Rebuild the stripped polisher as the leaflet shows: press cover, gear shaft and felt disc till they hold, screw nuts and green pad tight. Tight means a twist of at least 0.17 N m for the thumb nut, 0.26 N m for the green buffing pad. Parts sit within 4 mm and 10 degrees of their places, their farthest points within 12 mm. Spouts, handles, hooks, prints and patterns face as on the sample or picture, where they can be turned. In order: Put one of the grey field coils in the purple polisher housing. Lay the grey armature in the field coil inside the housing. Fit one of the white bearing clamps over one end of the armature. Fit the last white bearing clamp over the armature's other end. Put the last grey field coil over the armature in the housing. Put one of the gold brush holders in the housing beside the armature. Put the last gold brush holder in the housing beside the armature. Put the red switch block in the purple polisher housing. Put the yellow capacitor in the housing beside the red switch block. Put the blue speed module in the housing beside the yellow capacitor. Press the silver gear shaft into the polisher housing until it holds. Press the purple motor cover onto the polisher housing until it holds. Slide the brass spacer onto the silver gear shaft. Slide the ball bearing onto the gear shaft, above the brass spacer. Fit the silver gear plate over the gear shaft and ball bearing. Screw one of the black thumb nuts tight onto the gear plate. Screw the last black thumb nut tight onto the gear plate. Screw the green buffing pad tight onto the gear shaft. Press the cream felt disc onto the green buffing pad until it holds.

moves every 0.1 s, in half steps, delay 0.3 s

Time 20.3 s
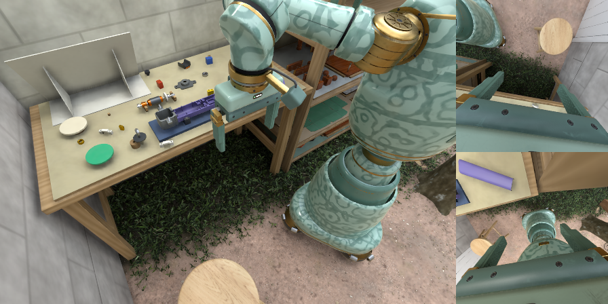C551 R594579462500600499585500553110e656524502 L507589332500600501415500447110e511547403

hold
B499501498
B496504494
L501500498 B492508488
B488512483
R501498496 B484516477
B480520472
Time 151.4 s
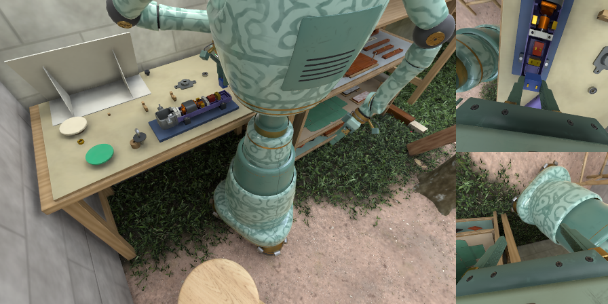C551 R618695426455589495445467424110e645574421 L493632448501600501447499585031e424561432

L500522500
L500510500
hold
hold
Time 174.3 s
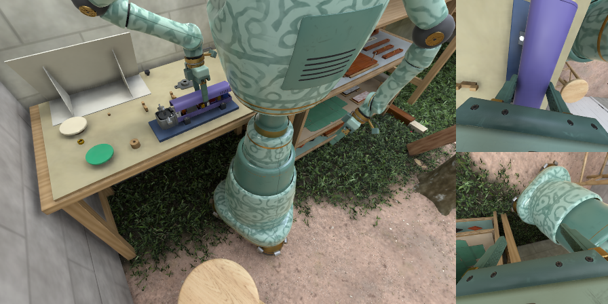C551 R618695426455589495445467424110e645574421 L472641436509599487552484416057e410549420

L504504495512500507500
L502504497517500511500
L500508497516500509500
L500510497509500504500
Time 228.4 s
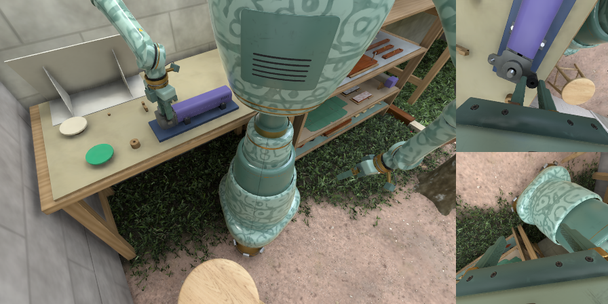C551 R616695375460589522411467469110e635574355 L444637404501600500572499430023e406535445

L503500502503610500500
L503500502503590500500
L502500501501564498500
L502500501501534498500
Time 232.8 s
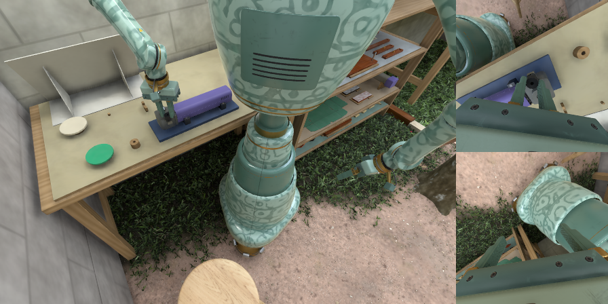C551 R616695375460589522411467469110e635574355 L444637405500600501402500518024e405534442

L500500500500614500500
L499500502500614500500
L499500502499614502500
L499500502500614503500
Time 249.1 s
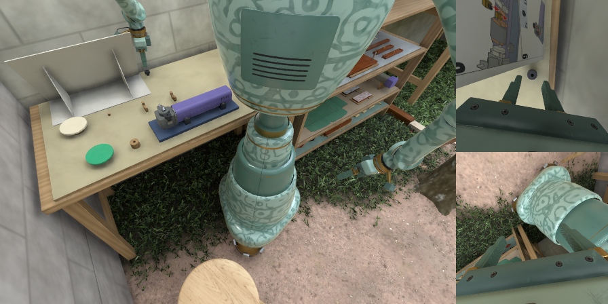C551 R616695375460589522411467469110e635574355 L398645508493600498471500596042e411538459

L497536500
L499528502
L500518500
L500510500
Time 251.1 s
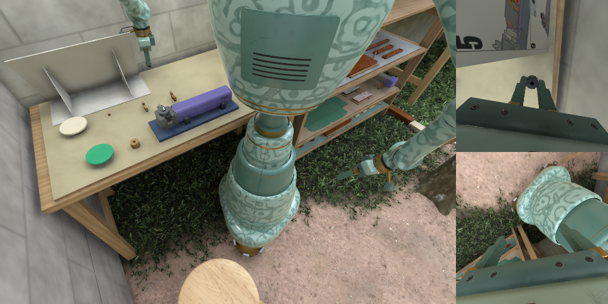C551 R616695375460589522411467469110e635574355 L405642507492600499471499596023e410534458

L602482482500486500500
L601482484500474500500
L599482482498460499500
L596482483498450499500
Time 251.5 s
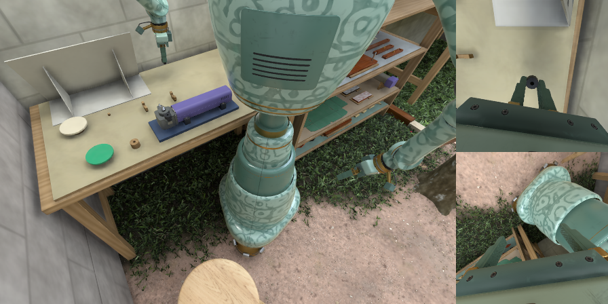C551 R616695375460589522411467469110e635574355 L424638504492600499470499596023e409531457

L595482482500444500500
L595482482500440500500
L595482482501440498500e523526530
L596482480500440497500
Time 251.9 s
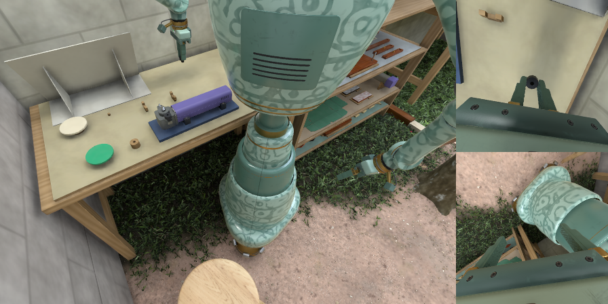C551 R616695375460589522411467469110e635574355 L448633499493600496445499583023e411535460

L592482475498440499500
L583482467500442500500
L571484463500450500500
L558488464498458499500
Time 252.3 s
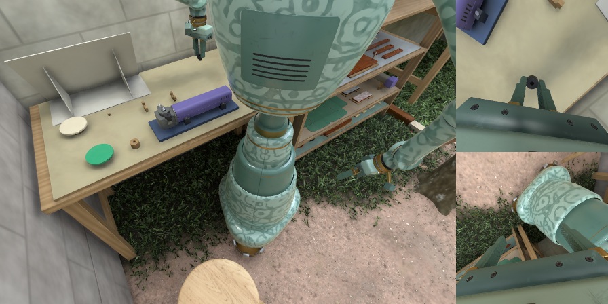C551 R616695375460589522411467469110e635574355 L469629495496600494414500551023e415541466

L539492472498470499500
L522494481500482500500
L509498492500492500500
hold
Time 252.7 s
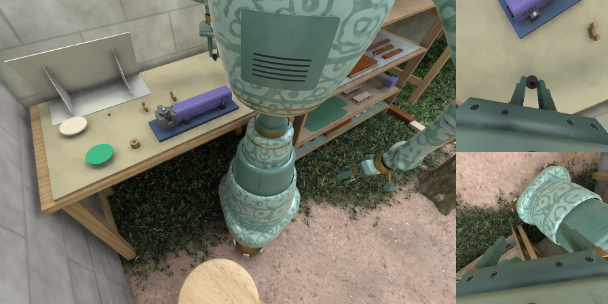C551 R616695375460589522411467469110e635574355 L485626487499600492401500515023e421547471

L500500500
hold
hold
B498502507
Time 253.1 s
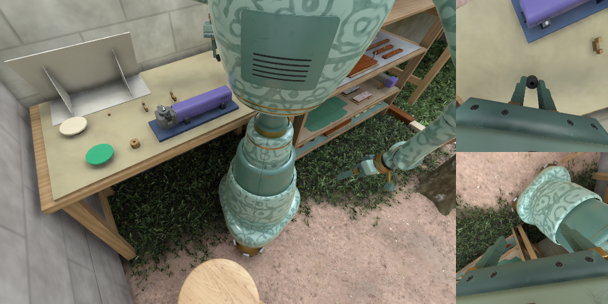C551 R616695375460589522411467469110e635574355 L488625485500600492400500507023e422548471

B496504519
B493507532
B490510544
B487512555
B486513563
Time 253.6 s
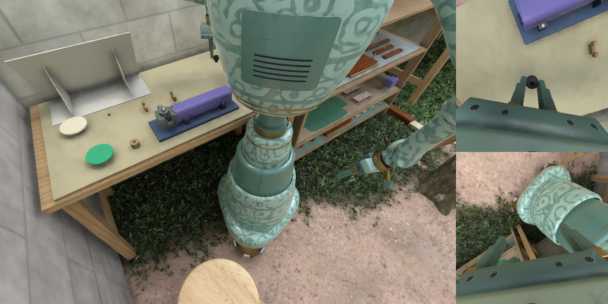C551 R615695377459589520412467466110e635574357 L484625482500600492400500503023e419548468

B484514569
B483515572
B483515573
B483515572
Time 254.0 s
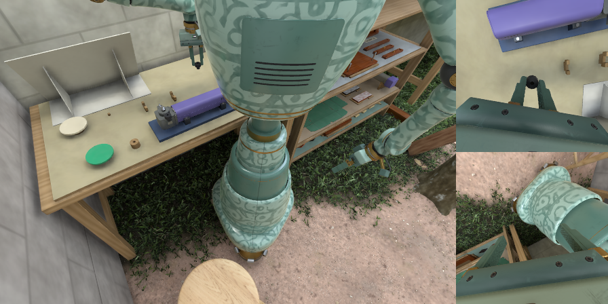C551 R612695387456589513419467451110e635574370 L464625467501600492401500485023e404548444

B484514568
B486513561
B488511552
B491509541
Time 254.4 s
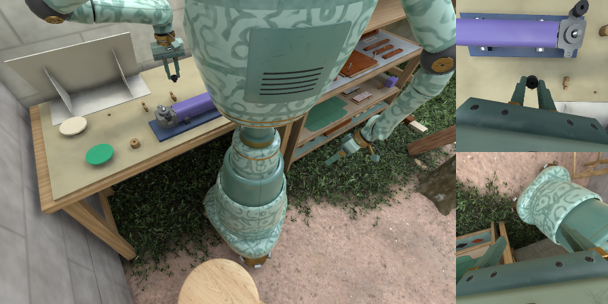C551 R606695398454589502432467434110e632574387 L443625444503600493407500464023e390548408

B494506529
B497504516
hold
hold
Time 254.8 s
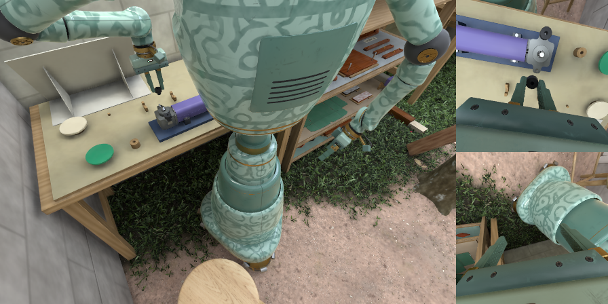C551 R600695404455589496443467425110e628574399 L433625426504600494413501450023e385548379

hold
hold
hold
hold
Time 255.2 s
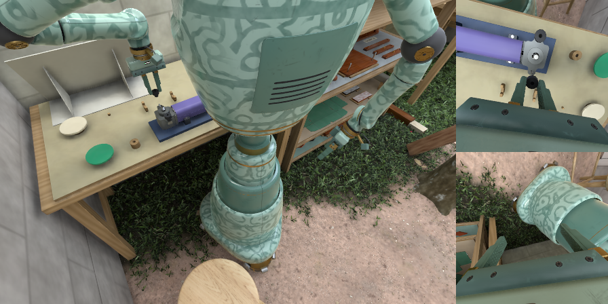C551 R600695405455589495444467424110e627574401 L432625424504600493414500449023e385548375

L501500498500498500500
L502508497500496500500
L501518496500496500500
L500524497
L501526498500498500500
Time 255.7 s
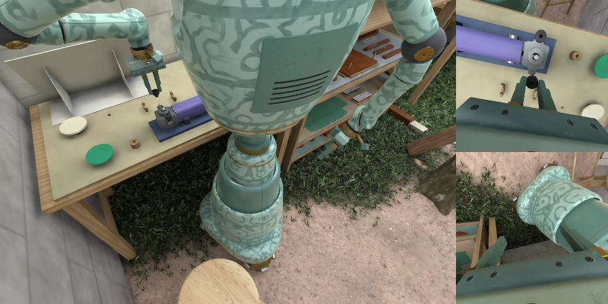C551 R600695405455589495444467424110e627574401 L432625424504600493414500448023e385548375

L501518498
L501508498
L500504500
hold
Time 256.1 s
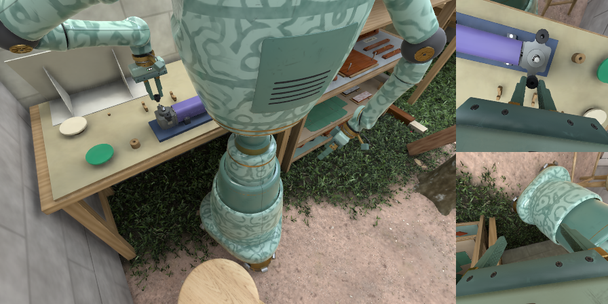C551 R600695405455589495444467424110e627574401 L432631423504600493416500446023e386550375

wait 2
L500500500
L499502502
L499506502
L500508500
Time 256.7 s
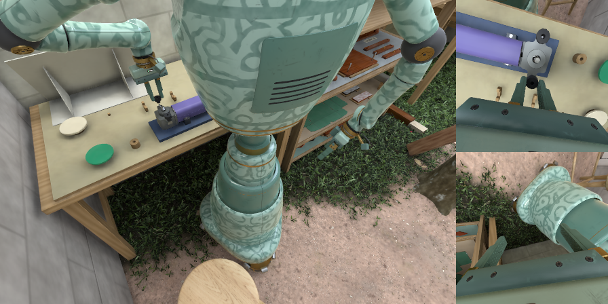C551 R600695405455589495444467424110e627574401 L432631423504600493416500446023e386551375

L501514498
L501518498
L500516500
L500510500
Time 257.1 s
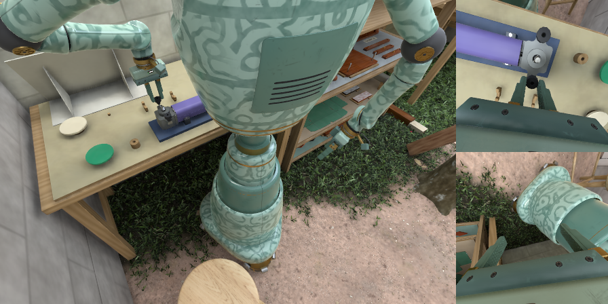C551 R600695405455589495444467424110e627574401 L432633423504600493416500446023e386552375

hold
hold
L500500500500500500510
L500500500500500500508
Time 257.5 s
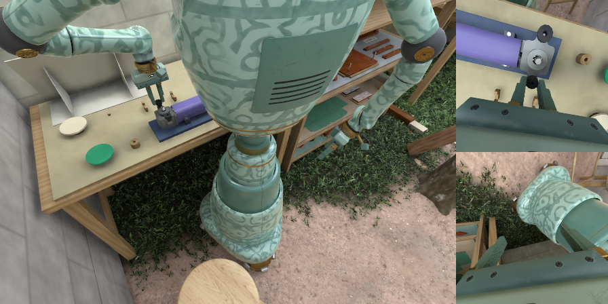C551 R600695405455589495444467424110e627574401 L432636423504600494416500446023e387553375

hold
hold
hold
L500498500506500502500
L500498500509500504500
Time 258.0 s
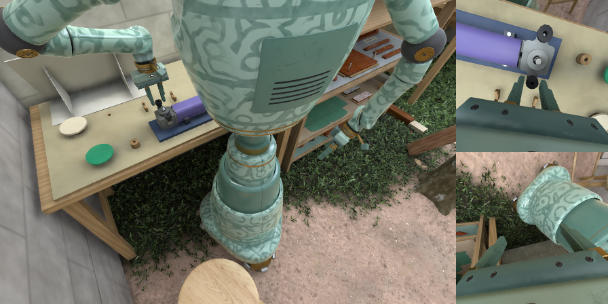C551 R600695405455589495444467424110e627574401 L432636423504600494416500446031e387553375

L501500498511500506500
L501500498508500506500
L500498500505500504500
hold
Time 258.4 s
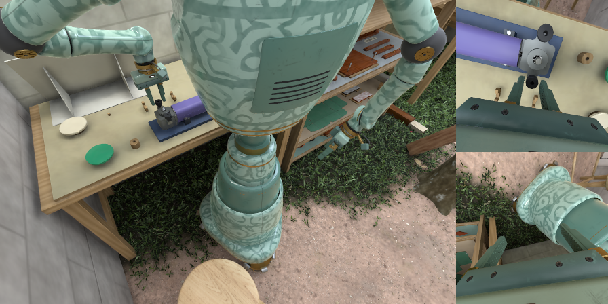C551 R600695405455589495444467424110e627574401 L432636423502600498416501446031e387553374

L500500500
hold
L500500500500496500500
L500500500500480500500
L500498500500458500500
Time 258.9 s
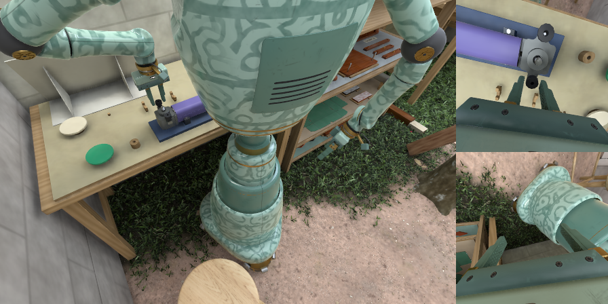C551 R600695405455589495444467424110e627574401 L432636423500600501416501446031e387553373

L500498500500430500500
L500498500500414500500
L500500500500424500500
L500500500500444500489
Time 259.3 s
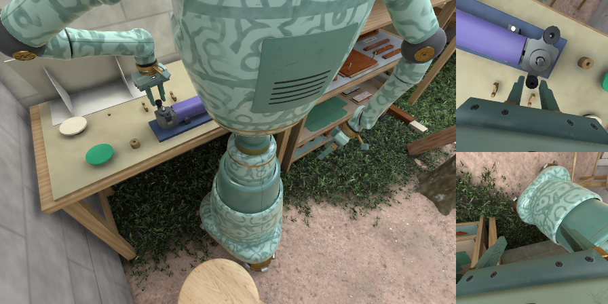C551 R600695405455589495444467424110e627574401 L432636423500600501422501437031e387554373

L500500500502470501500
hold
L502500501501500498500
L502500501501504498500
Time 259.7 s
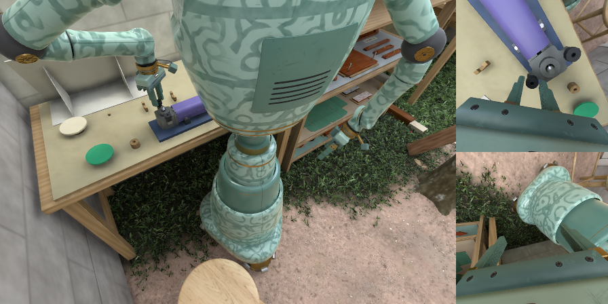C551 R600695405455589495444467424110e627574401 L432636423500600501472501404025e388555372

L502500501500524500495
L502500501500548500500
L500500500500576500500
L500500500500598500500
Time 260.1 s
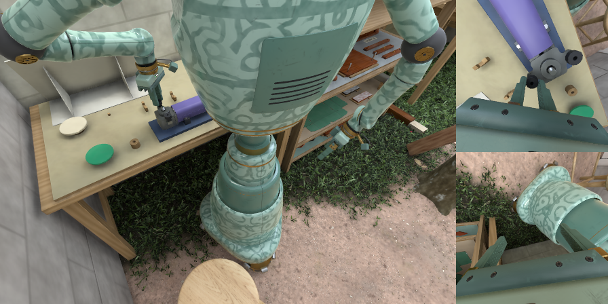C551 R600695405455589495444467424110e627574401 L432636423500600501475501403024e388555372

L500500500500608500500
L500500500500608500500
L500500500499608502500e496490512
L500500500499610502500
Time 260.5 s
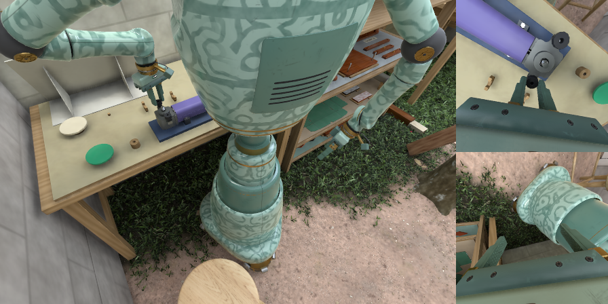C551 R600695405455589495444467424110e627574401 L432636423500600501429501430024e387554372

L500500500499610502500
L500500500499608502500
L500500500499608502500
L500500500499608502500
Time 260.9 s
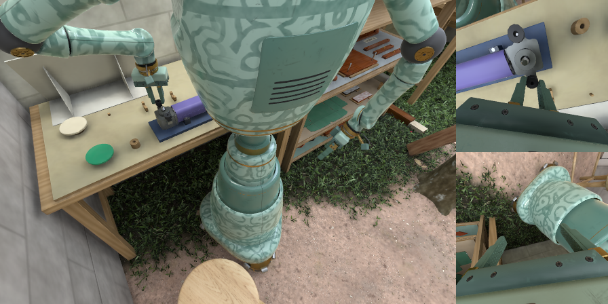C551 R600695405455589495444467424110e626574401 L432636423500600501400500506024e387552374

L498500499500608503500
L498500499502610501500
L498500499500610500500
L499500502499608502500
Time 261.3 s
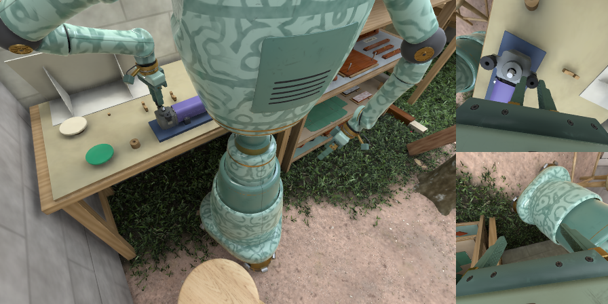C551 R600695405455589495444467424110e626574401 L432636423500600501437499578024e386551376

L499500502500608503500
L499500502500608500500e496490512
L499500502500608500500
L499500502499610502500
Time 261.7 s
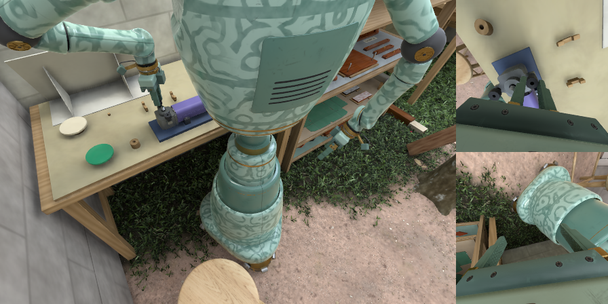C551 R600695405455589495444467424110e626574401 L432636423500600501505499600024e386550377

L499500502499610502500
L499500502499608502500
L499500502500608503500
L499500502502608501500
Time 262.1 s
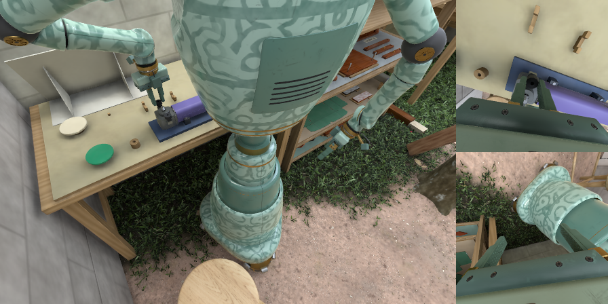C551 R600695405455589495444467424110e627574401 L432636423500600501577499564024e385548379

L499500502500608503500
L499500502500606503500
L499500502502586501500
L499500502502562501500
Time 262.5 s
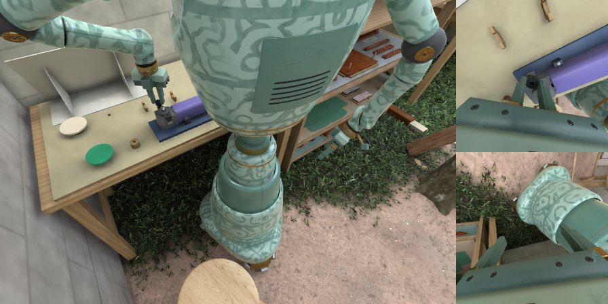C551 R600695405455589495444467424110e627574401 L432636423501600501597500476024e385547380

L499500502502532501500
L499500502502510501500
hold
hold
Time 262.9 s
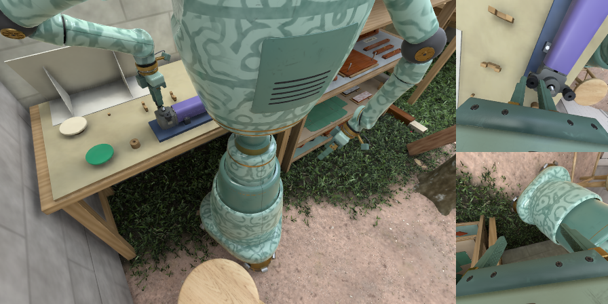C551 R600695405455589495444467424110e627574401 L432636423500600501566500425024e384546381

L499500502502500501510
L499500502502500501507
hold
L501500498
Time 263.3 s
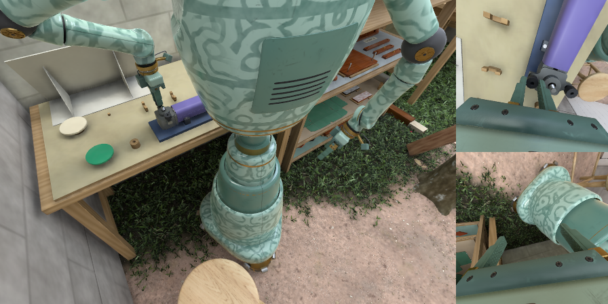C551 R600695405455589495444467424110e627574401 L432636423500600501559501419024e384545381

L501500498500488500500
L501498498500466500500
L500498500500438500500
L500500500500412500500
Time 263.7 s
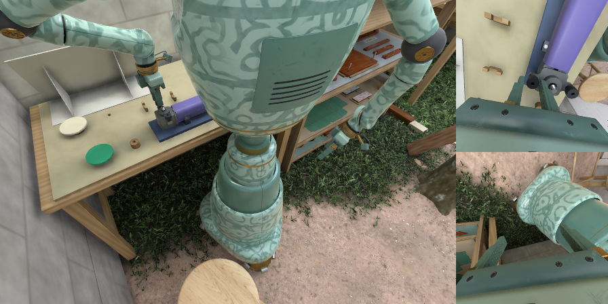C551 R600695405455589495444467424110e627574401 L432636423500600502560501420031e384546381

L500500500500398500500e501502498
L500498500501392498500
L500500500501392498500
L501500498500392500500
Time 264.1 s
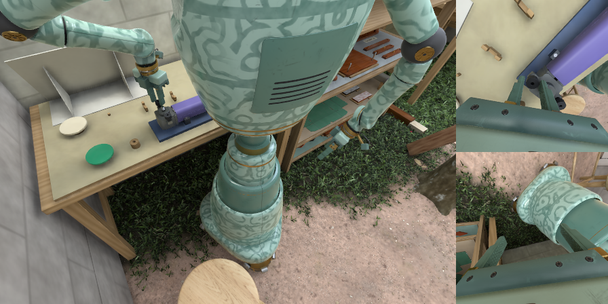C551 R600695405455589495444467424110e627574401 L432636423500600501588501452031e385547380

L500500500500392500500
L500500500500392500500
L500500500500392500500
L500498500502392501500
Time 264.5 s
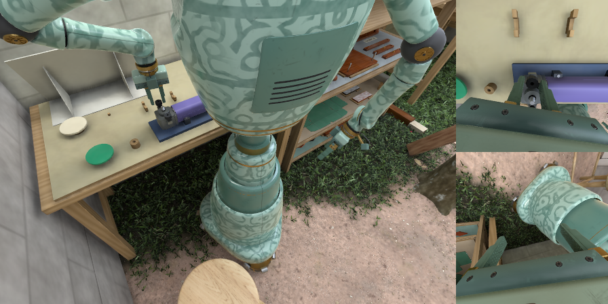C551 R600695405455589495444467424110e626574401 L432636423500600501591499542031e385547379

L500498500502392501500
L501500498501392498500
L501500498501392498500
L500500500500392500500e500502500
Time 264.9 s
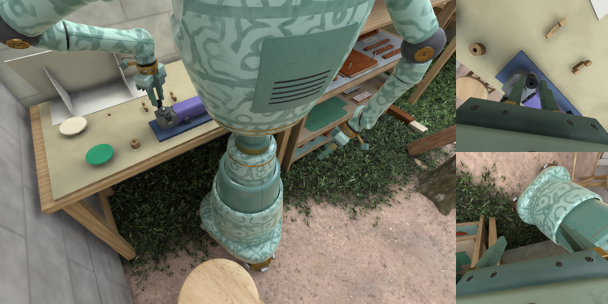C551 R600695405455589495444467424110e626574401 L432636423500600501530499595031e386549377

L500500500500394500500
L500500500500394500500
L500500500501392498500
L500500500501392498500
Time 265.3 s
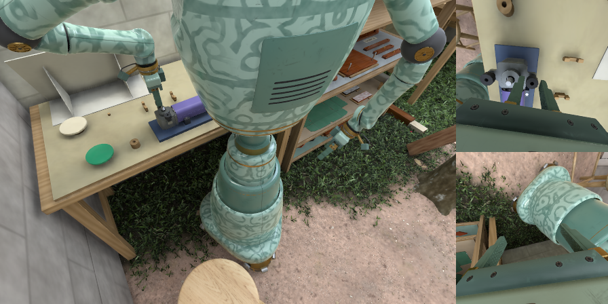C551 R600695405455589495444467424110e626574401 L432636423500600501460499592031e386550376

L500500500500392500500
L500498500500392500500
L500498500501392498500
L501500498501392498500
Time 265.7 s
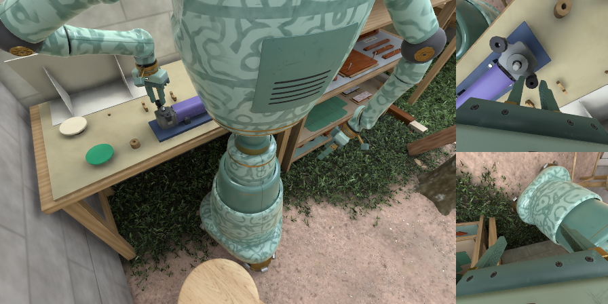C551 R600695405455589495444467424110e626574401 L432636423500600501403500523031e387552374

L500500500500392500500
L500500500500392500500
L500500500500406500500
L500500500500428500500e500500500
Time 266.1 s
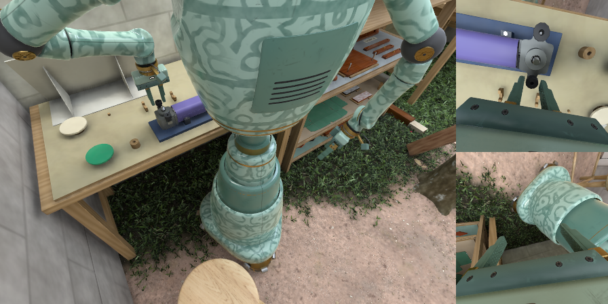C551 R600695405455589495444467424110e626574401 L432636423500600501412501453031e387553373

L500500500500454500489
L500498500502480501500
hold
hold
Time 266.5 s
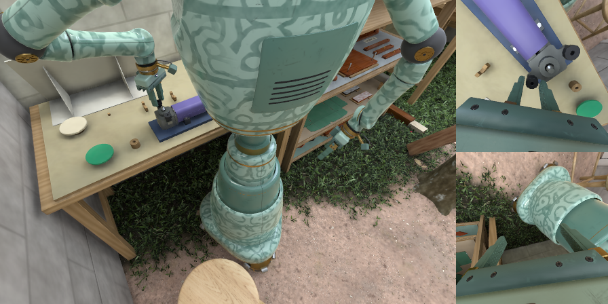C551 R600695405455589495444467424110e626574401 L432636423500600501467501406031e388555372

L502498501501514498500
L502498501501536498496
L502498501500564500500
L500498500500592500500
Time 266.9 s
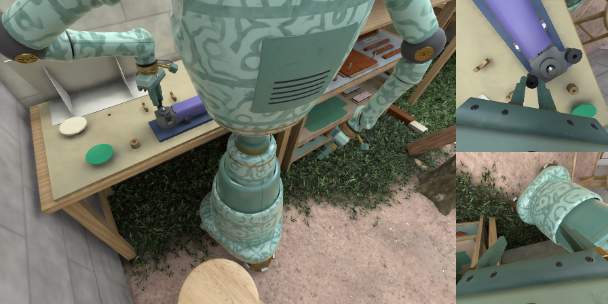C551 R599695405455589495444467424110e626574401 L432636423499600501472501404023e388555372

L500498500500610500500
L500498500500614500500
L500498500499614502500
L500498500499614502500
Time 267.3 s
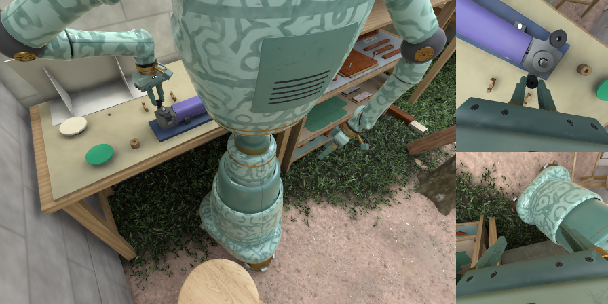C551 R600695405455589495444467424110e626574401 L432636423500600502424501435023e388554373

L500498500499614502500
L500498500499614502500
L500498500499614502500e496490512
L500500500499614502500
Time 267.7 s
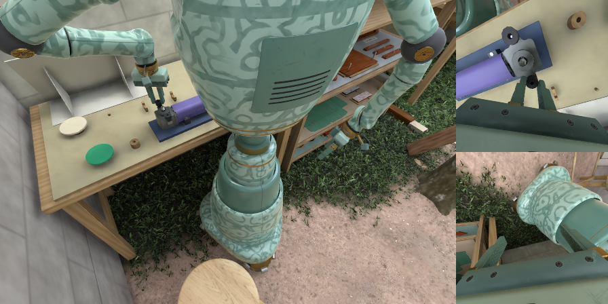C551 R599695405455589495444467424110e626574401 L432636423500600502401500517023e387552374

L498500499499614502500
L498500499500614500500
L498500499500614500500
L497500500499614502500
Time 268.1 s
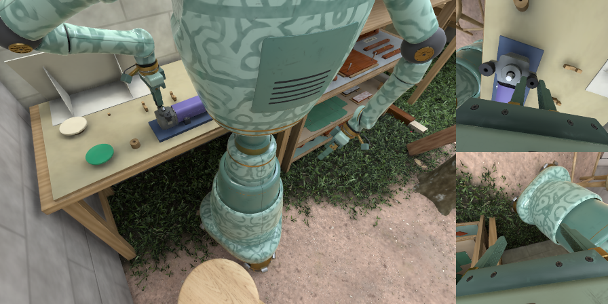C551 R600695405455589495444467424110e626574401 L432636423500600501449499586023e386551376

L499500502500614503500
L499500502500614503500
L499500502499616502500
L499500502499614502500e495488514
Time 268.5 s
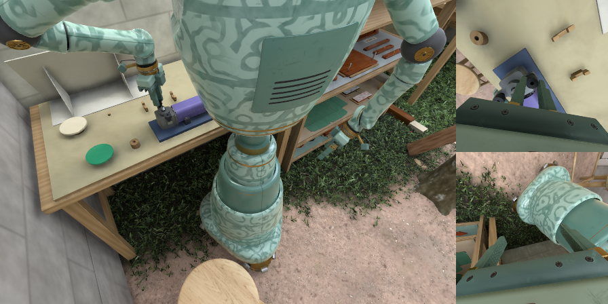C551 R600695405455589495444467424110e626574401 L432636423500600501523499597023e386549377

L499500502499614502500
L499500502499614502500
L499500502499614502500
L499500502500614503500
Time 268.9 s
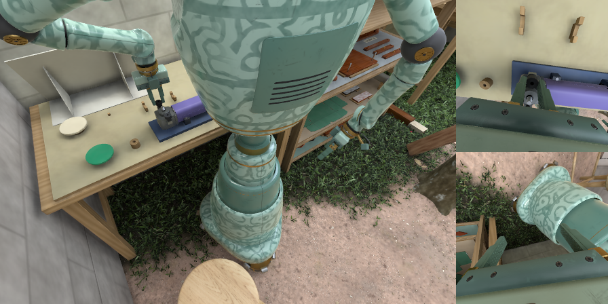C551 R599695405455589495444467424110e626574401 L432636423500600501594499535023e385548379

L499500502502602501500
L499500502502578501500
L499500502502550501500
L499498502502522501500
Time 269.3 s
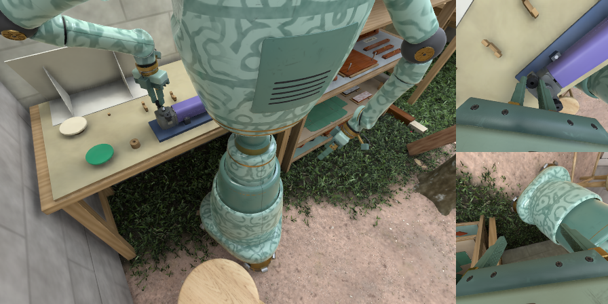C551 R600695405455589495444467424110e627574401 L432636423500600501592500460023e385546381

hold
hold
L499498502502500501510
L499498502502500501507
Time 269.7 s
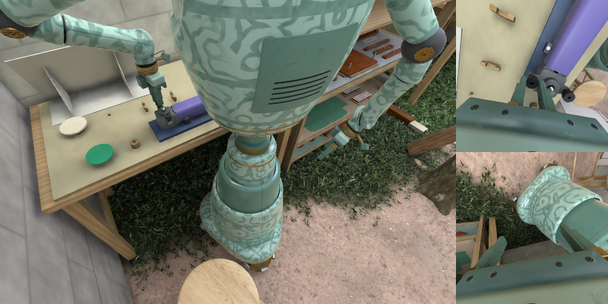C551 R600695405455589495444467424110e627574401 L432636423500600501568500427023e385545381

L500500500
hold
L501500498500496500500
L501500498500476500500
